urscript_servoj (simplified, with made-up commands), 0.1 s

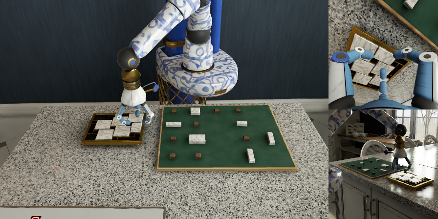R joints 19 44 -48 98 40 55 -62, 355 -384 46, 1 0 -100, 93 -36 1, 49, tips 0 -32 133, 28 16 134, -29 16 133. Torso joints 523. Base. Camera 1227 -547 694, -79 25 -56, 33 94 -5
servoj([0.3287, 0.7721, -0.8406, 1.7187, 0.6993, 0.9668, -1.0809])
rq_move(167)
set_thumb([0.000, -0.032, 0.133])
set_index([0.028, 0.016, 0.134])
set_middle([-0.029, 0.016, 0.133])
set_torso([0.523])
set_base([0.000, 0.000, 0.0000])

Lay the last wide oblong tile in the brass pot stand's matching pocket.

servoj([0.3033, 0.7357, -0.8196, 1.7272, 0.6554, 0.9652, -1.1591])
set_index([0.028, 0.017, 0.133])
